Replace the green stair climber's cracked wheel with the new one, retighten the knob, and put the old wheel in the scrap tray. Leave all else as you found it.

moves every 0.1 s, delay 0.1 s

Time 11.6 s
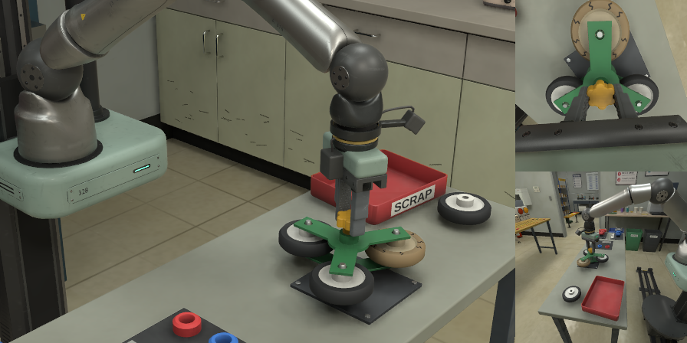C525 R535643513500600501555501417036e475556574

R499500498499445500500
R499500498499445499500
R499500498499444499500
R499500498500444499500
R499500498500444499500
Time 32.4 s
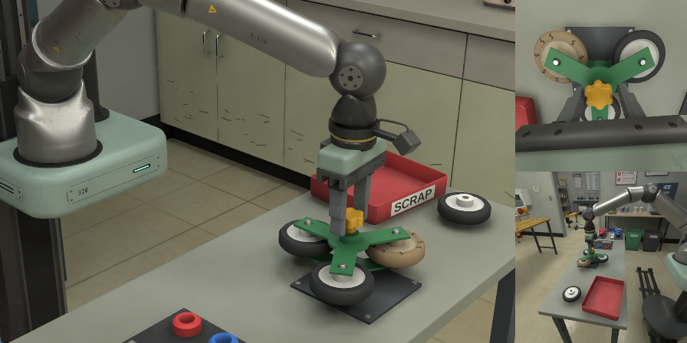C525 R534642512501600500440501420050e453559545

R500500500500514501500
R500500501500528500500
R501500501500540500500
R499500500500549500500
R500501500500552500500
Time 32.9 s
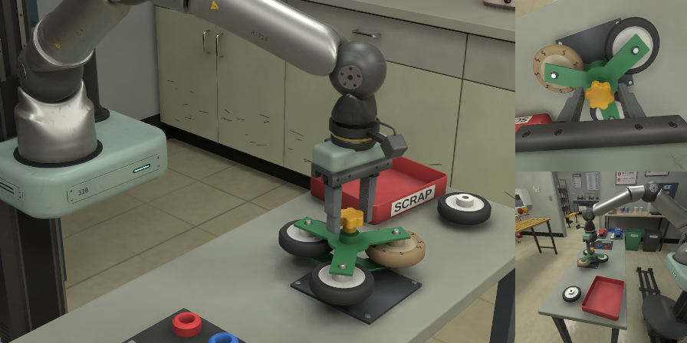C525 R534642512500600500410500457050e456557549

R500499500500553500500
R500499500500554500500
R500500500500553500500
R500500500500553500500
R500500500500553500500
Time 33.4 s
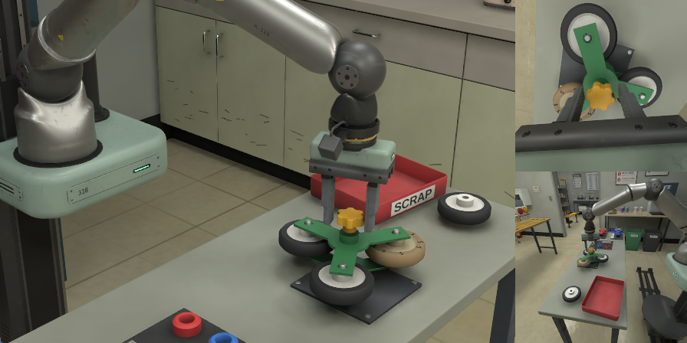C525 R534642512501600500416501554050e459555555

R500500500500553500500
R500500500500553500500
R500500500500554500500
R500500500501554500500
R500500500501553500500
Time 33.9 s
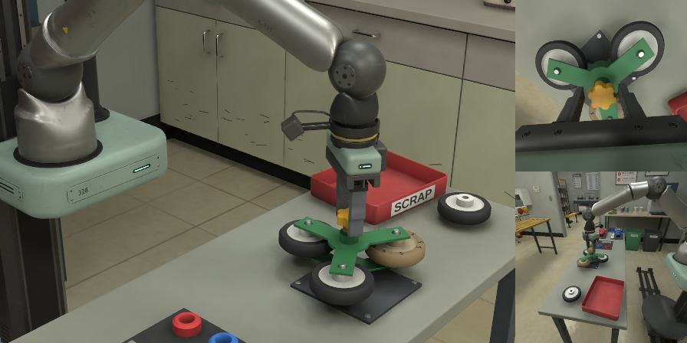C525 R534642512501600500501500600050e464554561

R500500500500553500500
R500500500500553501500
R500500500500553501500
R500501500500553500500
R500500500500553500500
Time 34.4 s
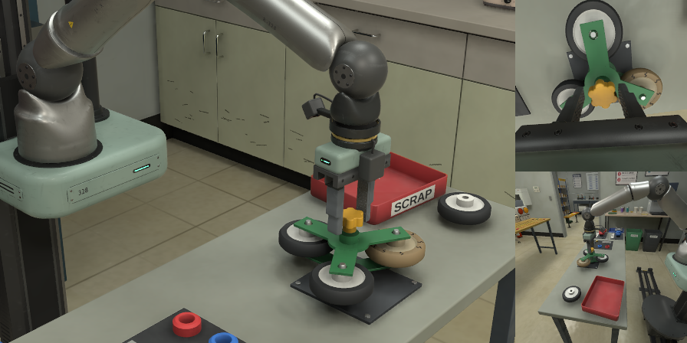C525 R534642512500600500585500552050e468554566

R500500500500553500500
R500500500500553500500
R500500500500553500500
R500500500500553500500
R500500500500553500500
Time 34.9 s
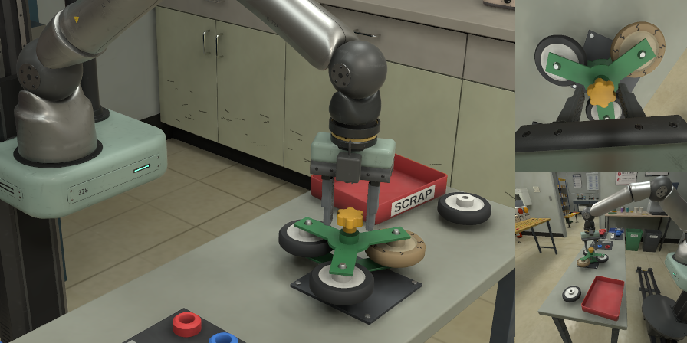C525 R534642512500600500590500456050e472555572

R500500500500554500500
R500500500500554500500
R500500500500553500500
R500500500500553500500
R500501500500552501500
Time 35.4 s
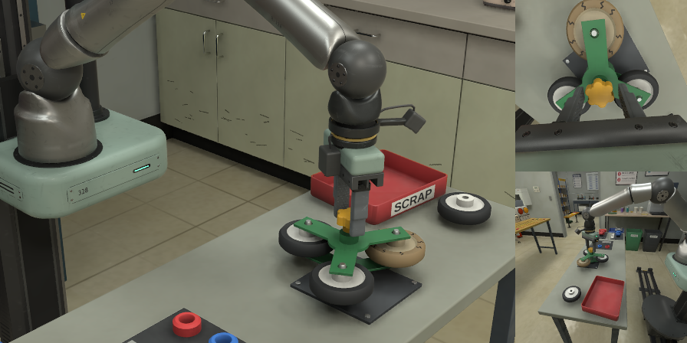C525 R534642512501600500510500400050e477557577

R500500500500545501500
R500500500499537500500
R500500500499527500500
R500500500500517500500
R500500499500508500500
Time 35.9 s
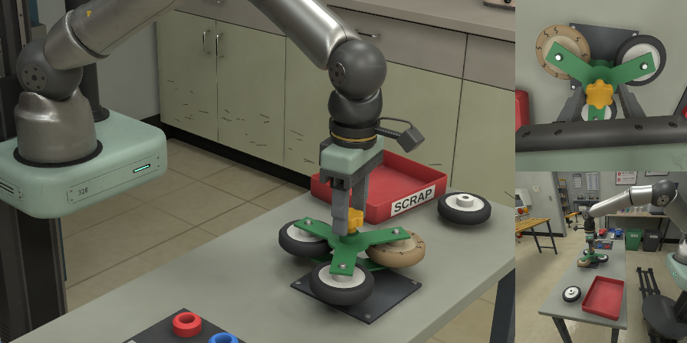C525 R534642513500600500443500418050e480559580

hold
hold
R500500500500500500460
R500500500500500500460
R499500499500500500461
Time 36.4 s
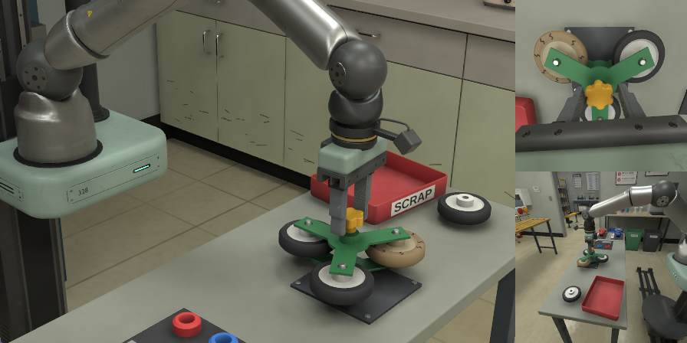C525 R535642513500600500439500420036e480559581

hold
hold
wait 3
R498500499500484500500
R498500498500467500500
R498500498500456500500
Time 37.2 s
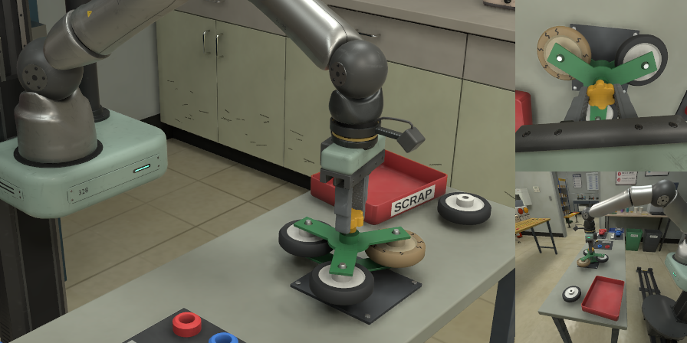C525 R535642513500600500460500408036e479558579

R498500498500449500500
R498500498500445500500
R498500498500445500500
R498500498500445500500
R498500498500444500500
